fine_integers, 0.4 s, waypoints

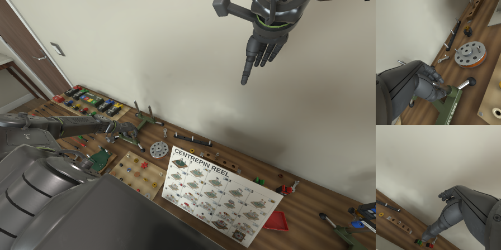R 471 59 1410, 0 0 -100, 100 0 0, 81, tips 13 -10 103, 18 89 104, 3 90 105, -11 90 102, -24 88 86. L 385 542 921, 6 1 -100, -89 44 -5, 13, tips 11 -25 105, 19 -50 105, 5 -50 106, -9 -36 47, -18 -35 43. Base. Head 28 50. Camera 121 40 1584, 56 30 -77, 47 -88 0
47126,5924,140954,-22197,-22210,30,8060,1253,-1036,10329,1775,8899,10427,330,8962,10528,-1055,8990,10218,-2367,8784,8576,38523,54180,92147,-16300,26254,-387,1285,1134,-2483,10461,1891,-5041,10517,471,-5016,10567,-885,-3611,4677,-1843,-3521,4272,0,0,0,4934,8733

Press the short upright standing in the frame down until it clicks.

47113,5877,140966,-22195,-22204,14,8060,1252,-1034,10329,1776,8898,10428,330,8961,10529,-1056,8989,10218,-2367,8783,8577,38557,54212,93648,-16422,26634,-89,2019,1251,-2318,10464,1891,-5541,10517,471,-5616,10567,-884,-3509,5099,-1850,-3424,4591,8,-41,6,4935,8733
